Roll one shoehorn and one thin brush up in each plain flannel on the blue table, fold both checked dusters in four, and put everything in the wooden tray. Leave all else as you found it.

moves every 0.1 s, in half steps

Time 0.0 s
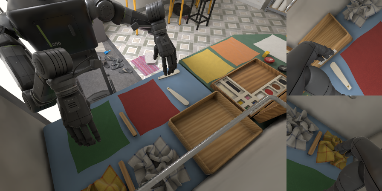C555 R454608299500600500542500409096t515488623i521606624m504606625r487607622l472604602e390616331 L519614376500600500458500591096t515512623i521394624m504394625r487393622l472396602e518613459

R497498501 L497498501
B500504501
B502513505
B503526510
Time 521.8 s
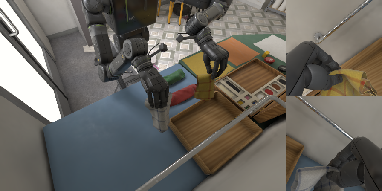C555 R516607318521589460541455421000t515537625i521551626m504549626r487547621l473549609e450633384 L571607352521589459459546579000t516463626i522447626m503450627r487453622l472451609e600581454

hold
hold
hold
hold
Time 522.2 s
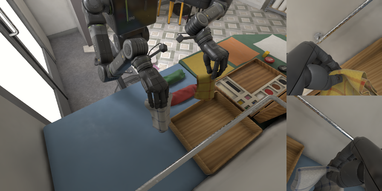C555 R516607318521589460541455421000t515537625i521551626m504549626r487547621l473549609e450633384 L571607352521589459459546579000t516463626i522447626m503450627r487453622l472451609e600581454

hold
hold
hold
hold
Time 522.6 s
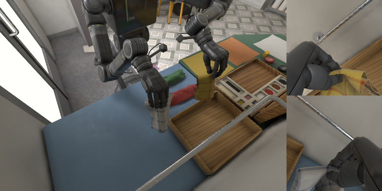C555 R516607318521589460541455421000t515537625i521551626m504549626r487547621l473549609e450633384 L571607352521589459459546579000t516463626i522447626m503450627r487453622l472451609e600581454

hold
hold
hold
hold
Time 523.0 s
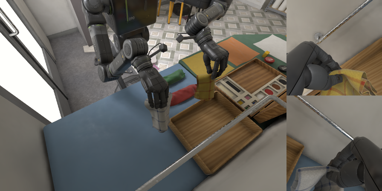C555 R516607318521589460541455421000t515537625i521551626m504549626r487547621l473549609e450633384 L571607352521589459459546579000t516463626i522447626m503450627r487453622l472451609e600581454

hold
hold
hold
hold
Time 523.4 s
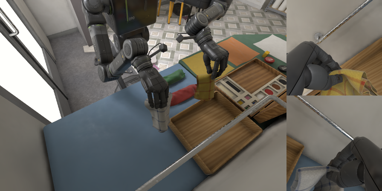C555 R516607318521589460541455421000t515537625i521551626m504549626r487547621l473549609e450633384 L571607352521589459459546579000t516463626i522447626m503450627r487453622l472451609e600581454

hold
hold
hold
hold
